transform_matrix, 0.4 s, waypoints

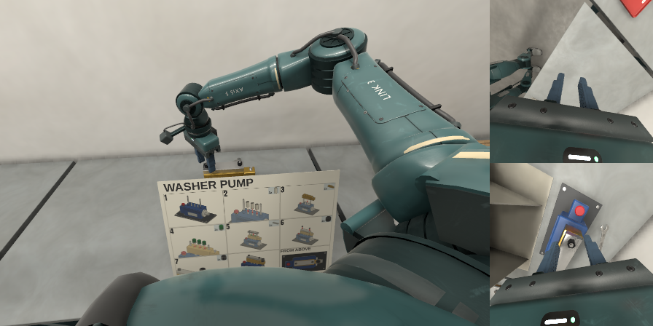R 516 -140 177, 0 -1 -100, 97 22 0, 47. L 468 372 270, 0 1 -100, 100 0 0, 28. Base. Head -30 45. Camera 100 -40 589, 61 -35 -71, -50 -87 0
right matrix: -0.224 0.975 -0.003 0.516 0.975 0.224 -0.005 -0.140 -0.005 -0.004 -1.000 0.177; gripper: 0.047
left matrix: 0.000 1.000 -0.002 0.468 1.000 0.000 0.007 0.372 0.007 -0.002 -1.000 0.270; gripper: 0.028
base: 0.000 0.000 0.000
head: -0.519 0.784

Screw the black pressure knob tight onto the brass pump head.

right matrix: -0.225 0.974 -0.003 0.509 0.974 0.225 -0.006 -0.148 -0.005 -0.004 -1.000 0.193
